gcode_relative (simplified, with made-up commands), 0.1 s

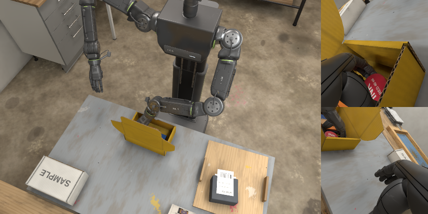R 341 -384 1046, 0 0 -100, 90 44 0, 81, tips 12 -11 103, 18 89 104, 3 89 105, -10 90 102, -24 87 86. L 434 -114 879, 0 0 -100, -85 53 0, 49, tips 13 -8 105, 17 -69 105, 3 -71 105, -11 -66 102, -23 -66 92. Base. Camera 972 227 2109, -49 -20 -85, -37 93 -1

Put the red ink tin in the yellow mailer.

T1 G91 G1 X0.0 Y0.0 Z0.0 A0.0 B0.0 C0.0 S80.0
T2 G91 G1 X0.0 Y0.0 Z0.0 A0.0 B0.0 C0.0 S34.8
T2 M100 (thumb) -1.0 9.0 2.0
T2 M100 (index) 0.0 -5.0 1.0
T2 M100 (middle) -0.5 -3.9 0.5
